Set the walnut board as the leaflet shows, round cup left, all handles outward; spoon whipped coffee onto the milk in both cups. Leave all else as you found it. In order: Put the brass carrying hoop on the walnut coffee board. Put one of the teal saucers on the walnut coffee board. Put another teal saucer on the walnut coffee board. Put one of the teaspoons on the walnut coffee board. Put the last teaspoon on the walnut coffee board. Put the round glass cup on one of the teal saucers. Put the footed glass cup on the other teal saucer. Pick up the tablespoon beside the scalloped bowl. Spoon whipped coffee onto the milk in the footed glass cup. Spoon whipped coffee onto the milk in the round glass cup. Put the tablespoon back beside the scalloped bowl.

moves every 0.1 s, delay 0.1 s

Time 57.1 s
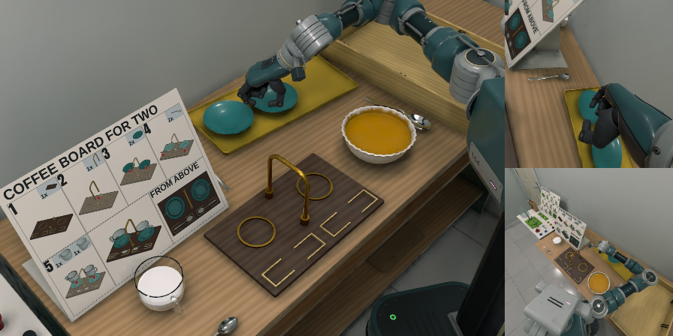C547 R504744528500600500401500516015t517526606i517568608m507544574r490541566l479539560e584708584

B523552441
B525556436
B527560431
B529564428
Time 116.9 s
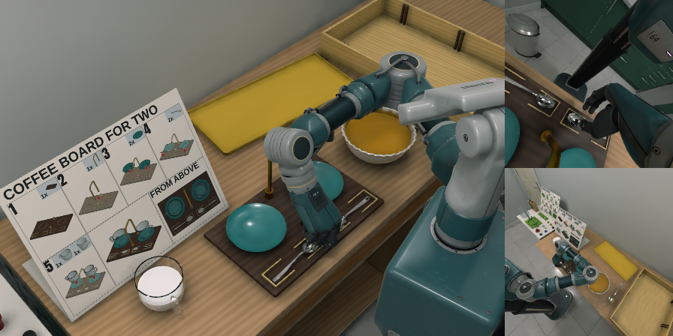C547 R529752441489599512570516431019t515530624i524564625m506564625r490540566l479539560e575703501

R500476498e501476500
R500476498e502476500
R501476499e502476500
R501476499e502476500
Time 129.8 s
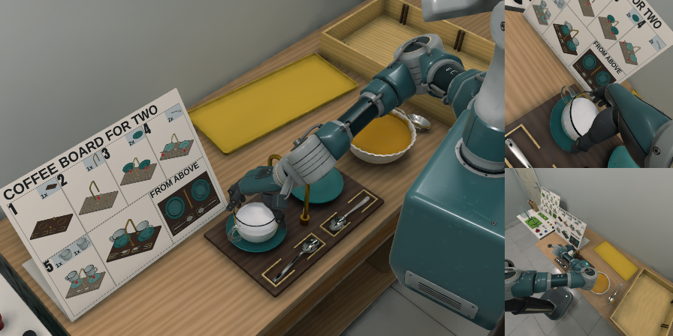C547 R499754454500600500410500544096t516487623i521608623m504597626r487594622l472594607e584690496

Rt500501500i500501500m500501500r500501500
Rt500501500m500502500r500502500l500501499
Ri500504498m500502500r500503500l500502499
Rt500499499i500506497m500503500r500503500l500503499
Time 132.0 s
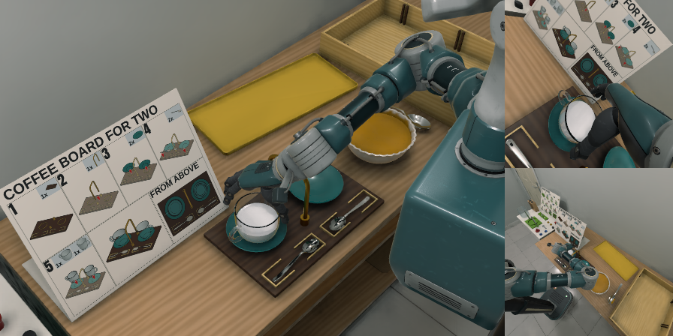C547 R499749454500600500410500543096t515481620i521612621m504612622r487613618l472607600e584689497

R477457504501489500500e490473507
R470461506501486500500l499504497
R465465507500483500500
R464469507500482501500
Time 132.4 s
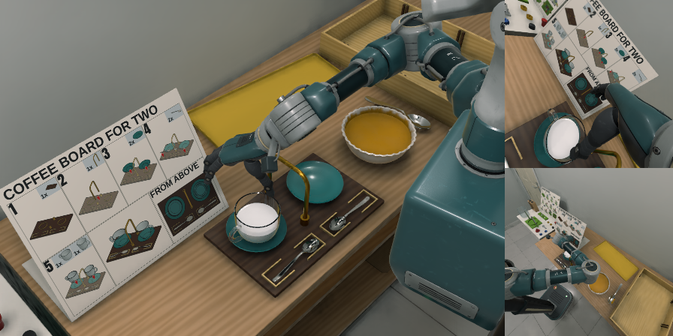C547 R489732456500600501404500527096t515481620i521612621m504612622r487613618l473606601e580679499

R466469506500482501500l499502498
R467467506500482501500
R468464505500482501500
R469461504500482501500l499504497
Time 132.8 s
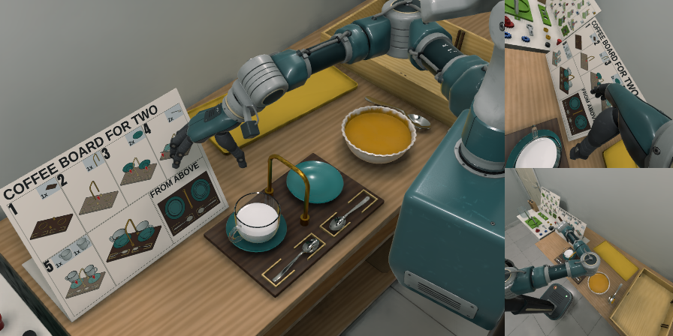C547 R474719459501600500400501501096t515481620i521612621m504612622r487613618l473606601e573671499

R469459504500482501500
R468460505500482501500
R467462505500482501500l500502498e471483489
R468465504501483500500e469486486
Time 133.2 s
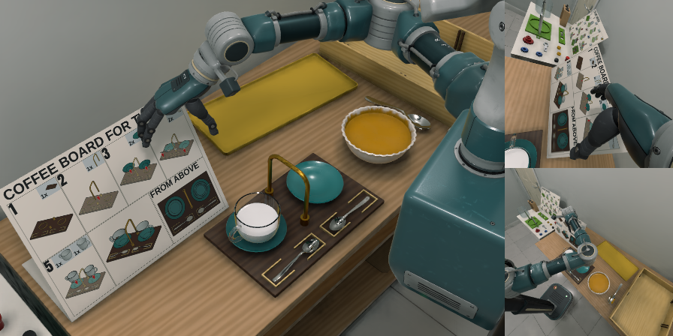C547 R461703462500600500403500476096t515481620i521612621m504612622r487613618l473607600e563664497

R473472503501486501500e473490487
R481481502500489501500l499505497
R491490501
R497495499
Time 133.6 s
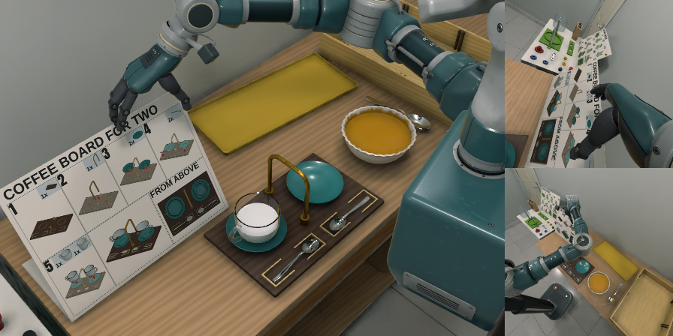C547 R451693463500600500409500459096t515481620i521612621m504612622r487613618l473606601e552659492

R500499499501500500500
hold
hold
hold
R501500498
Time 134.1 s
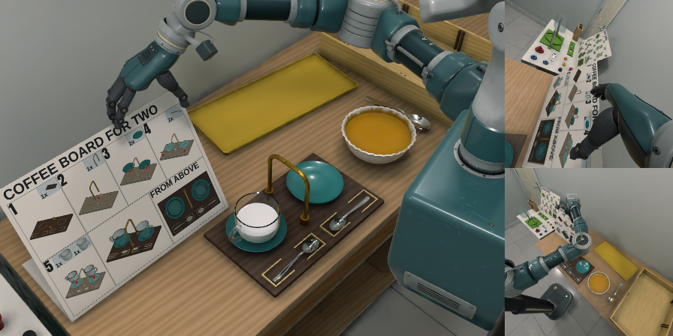C547 R450692464500600500410500457096t515481620i521612621m504612622r487613618l472610598e551659491

R502500499
R503500500 B501501501
R504499501500501500500 B501501503
R506499502 B502502505
R508499504500501500500 B503502506
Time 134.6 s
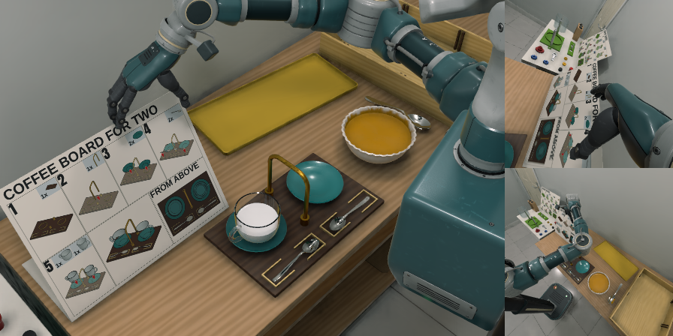C547 R451692464500600500410500457096t515481620i521612621m504612622r487613618l472610598e551659491

R510500506500502500500 B504503507
R511500507 B505503509
R514500508500502500500 B506504511
R516499509500502500500 B506505512
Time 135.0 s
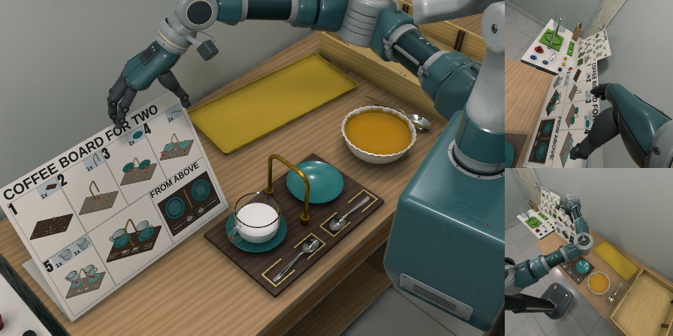C547 R451692464500600500409500458096t515481620i521612621m504612622r487613618l472610598e551659493

R517500511500503500500 B507506513
R519499511501503500500 B507506514
R521499512501503499500 B508506516
R522499514500503499500 B508507517
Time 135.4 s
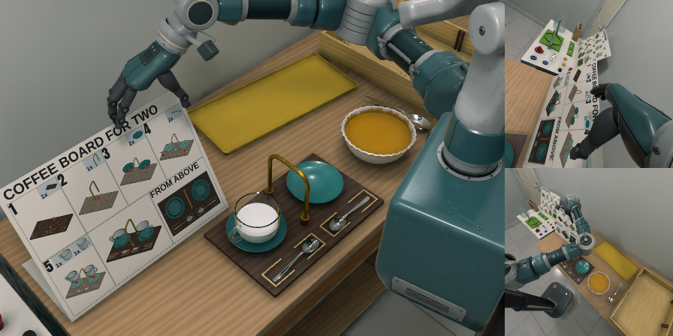C547 R451692464499600500409500458096t515481620i521612621m504612622r487613618l472610598e550660495

R524500515500504500500 B509507518
R525500516500504500500e529499511 B510508519
R527499517500504500500 B511508520
R527499518500504500500 B511509521
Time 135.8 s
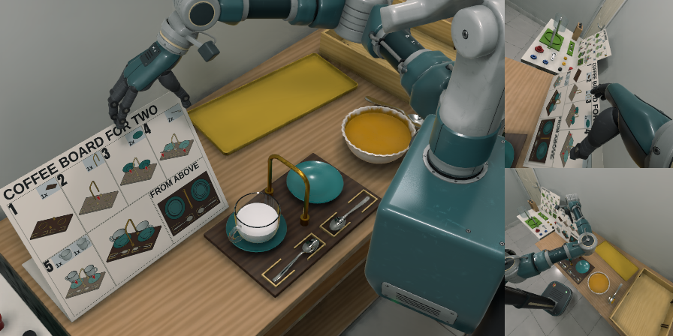C547 R451692464500600500409500458096t515481620i521612621m504612622r487613618l472610598e550660498

R528500518500504499500 B511509522
R530499519500504499500 B511509523
R531499520500505500500 B512509523
R532500521500505500500 B512510524
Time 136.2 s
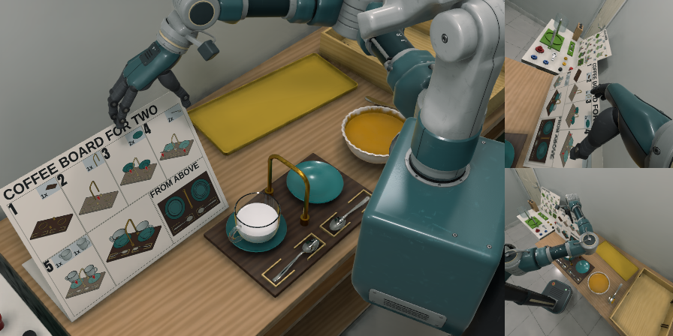C547 R451692464500600500409500457096t515481620i521612621m504612622r487613618l472610598e549660500

R532500522500505500500 B513510525
R532499521501505499500 B513510526
R533499521501505499500e538496505 B513510525
R534499522500505499500 B513511525
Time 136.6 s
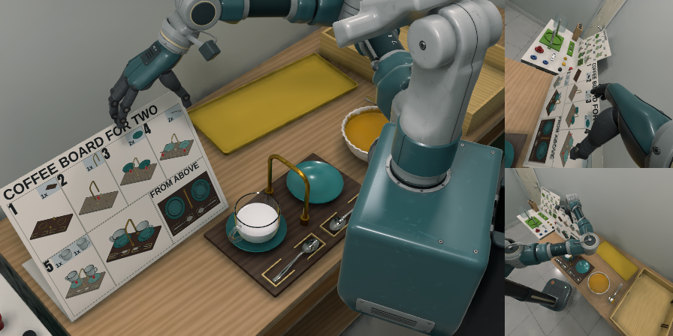C547 R451692464499600500409499458096t515481620i521612621m504612622r487613618l472610598e549661500

R535499522500505500500 B513511526
R535499522500505500500 B513511527
R534500522500505500500 B513510526
R534500523500505499500 B513510526
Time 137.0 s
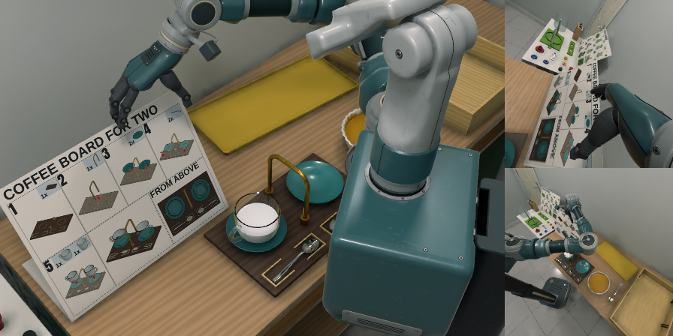C547 R452692464500600500409500458096t515481620i521612621m504612622r487613618l472610598e550659499

R533499523501505499500 B513510526
R533499522500505500500 B513511526
R533499520500505500500 B513511525
R533499520500505500500 B513510524
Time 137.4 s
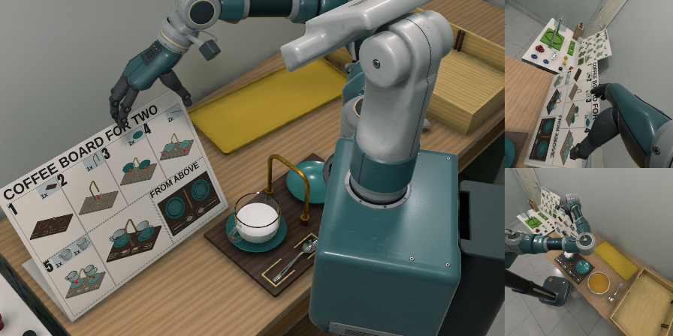C547 R452692464500600500409500458096t515481620i521612621m504612622r487613618l472610598e551658495

R532499520501505500500 B512510524
R531500521501505499500 B512509524
R530500520500505499500 B511509523
R529499519500505500500e535499490 B511509522
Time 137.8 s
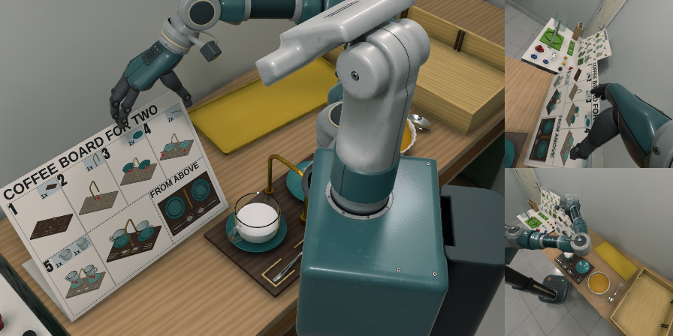C547 R452692464500600500409500458096t515481620i521612621m504612622r487613618l472610598e553657490

R528499519500504500500e533501490 B511509521
R527499517500504500500 B511508520
R525500516500504499500 B510508519
R524500516501504499500 B509507518
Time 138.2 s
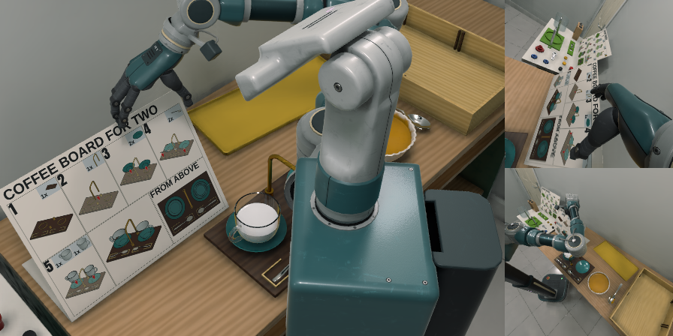C547 R452692464500600500409500458096t515481620i521612621m504612622r487613618l472610598e553656484

R523499514500503500500 B509507518
R521499513500503500500 B508506516
R519499512500503500500 B507506515
R517499511501503500500 B507505513
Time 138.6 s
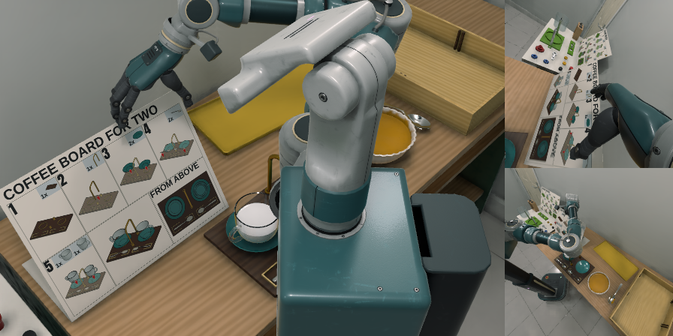C547 R452692464500600500409500458096t515481620i521612621m504612622r487613618l472610598e554656478

R516500510 B506505512
R513500509500502499500 B506505510
R511500507500502499500 B505504509
R510499506500502500500 B504503508
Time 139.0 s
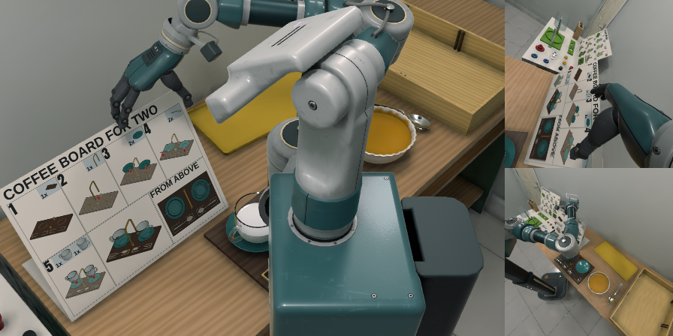C547 R452692464500600500409500458096t515481620i521612621m504612622r487613618l472610598e554656474

R508499504 B503502507
R507499504500501500500 B502502505
B502501503
R502500500
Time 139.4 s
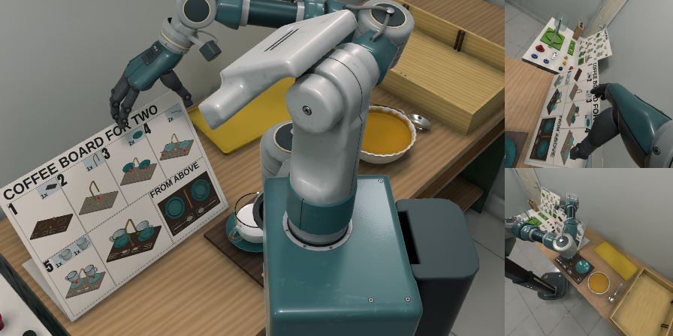C547 R452692464500600500409500458096t515481620i521612621m504612622r487613618l472610598e553656471

hold
hold
hold
hold
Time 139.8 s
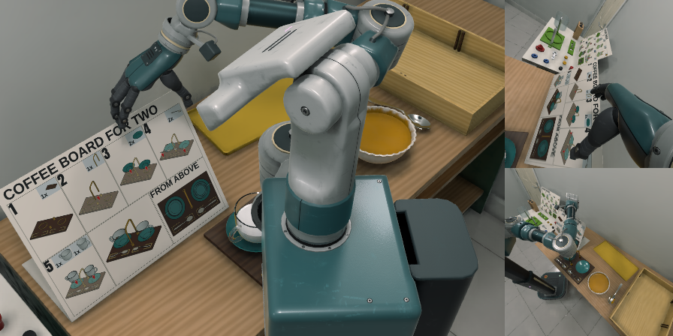C547 R452692464500600500409500458096t515481620i521612621m504612622r487613618l472610598e553656471

R498500499
R489500500501497500500
R477501502502493499500
R463501505503488499500
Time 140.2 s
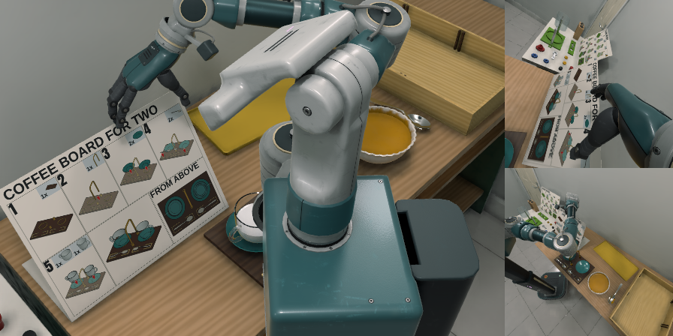C547 R450692464500600501411501455096t515481620i521612621m504612622r487613618l472610598e552656472

R455502506503486498500
R451502506504485498500
R451502506504485499500
R452501506504485499500
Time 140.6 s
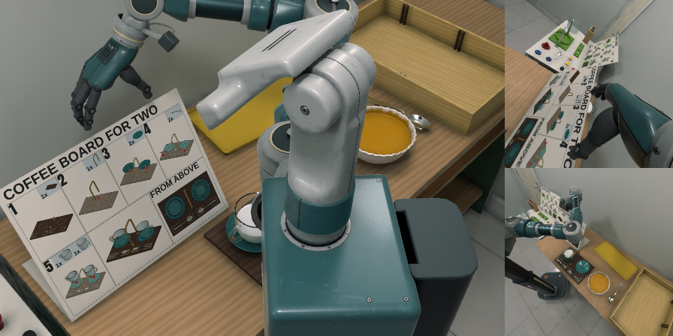C547 R431693468503600506421505438096t515481620i521612621m504612622r487613618l472610598e531656479

R454502505504485499500
R455505503505485499500
R456508500505485499500
R459513496504486499500
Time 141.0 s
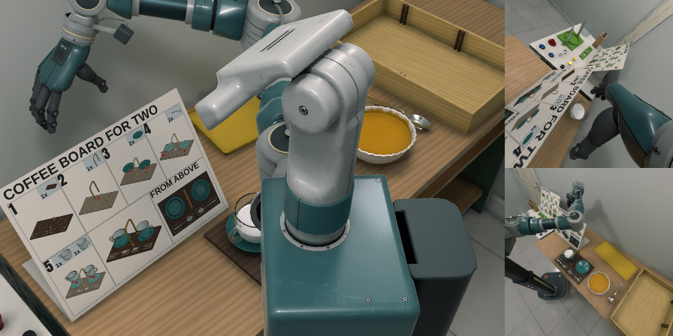C547 R412695470503599512437511423096t515481620i521612621m504612622r487613618l472610598e506658481

R463517492504487499500
R468520489504488500500e460504489
R472521488503489500500e465502489
R479517489502491500500e472503489
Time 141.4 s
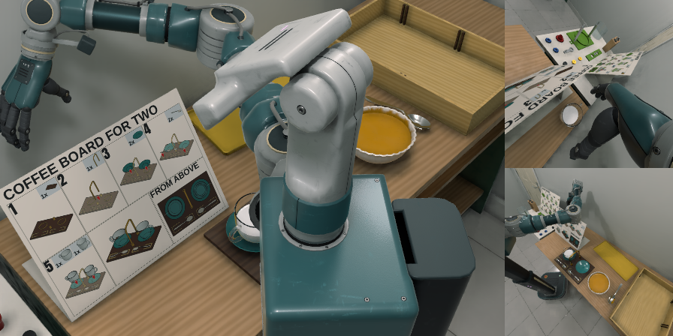C547 R396702468502599517452516413096t515481620i521612621m504612622r487613618l472610598e486660477

R485512492502494500500
R493506495
hold
hold
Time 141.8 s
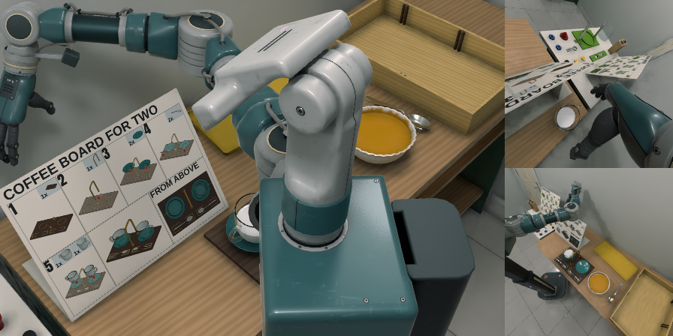C547 R390707465501598519459518411096t515481620i521612621m504612622r487613618l472610598e478661474

hold
hold
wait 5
R502498498
hold
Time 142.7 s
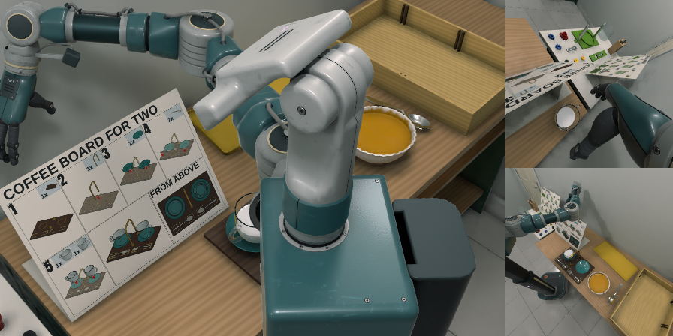C547 R390707465501598519459517411096t515481620i521612621m504612622r487613618l472610598e478661474

hold
hold
R500505499501496502500
R498511500501491504500
R496518500502487506500
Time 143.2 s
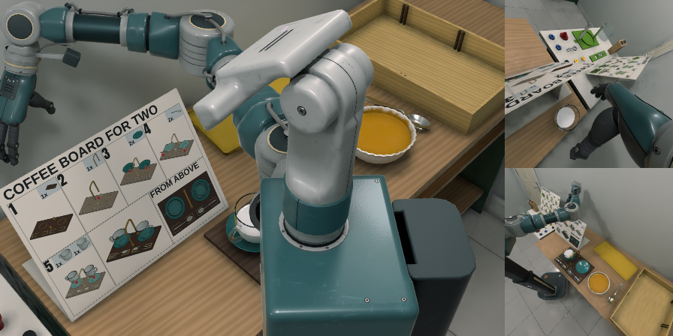C547 R390707465500598519460517410096t515481620i521612621m504612622r487613618l472610598e478662474

R495521500502484507500
R495523499503482508500
R495524500503482508500
R495528500503484507500
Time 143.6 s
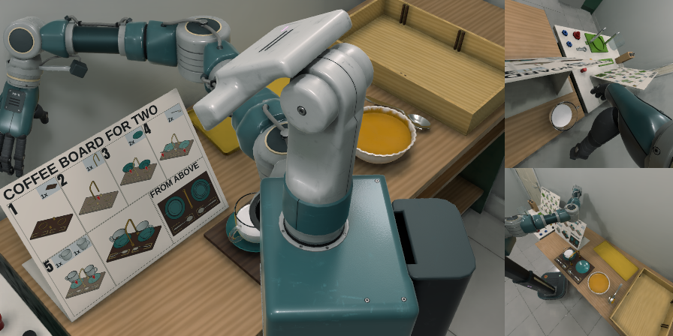C547 R387716466486597520479517404096t515481620i521612621m504612622r487613618l472610598e477665473

R496531500502487506500
R498533499501491505500
R500534500501495503500
R501533500
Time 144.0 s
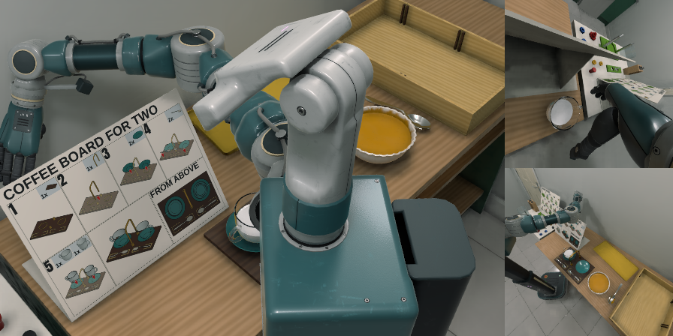C547 R385728466474595519497519402096t515481620i521612621m504612622r487613618l472610598e475669472

R501532499e493509495
R501527498
R501521499
R502512499
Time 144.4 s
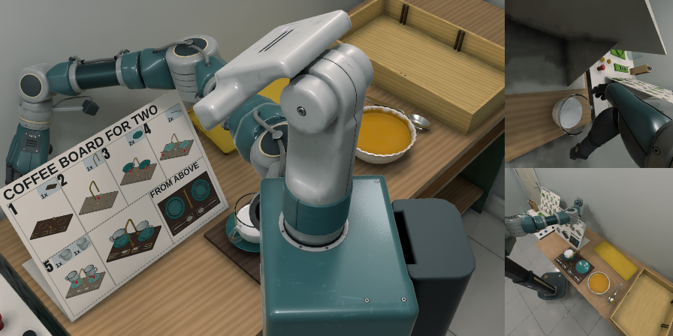C547 R384742466473594519498519402096t515481620i521612621m504612622r487613618l472610598e473673470

hold
hold
hold
hold
hold
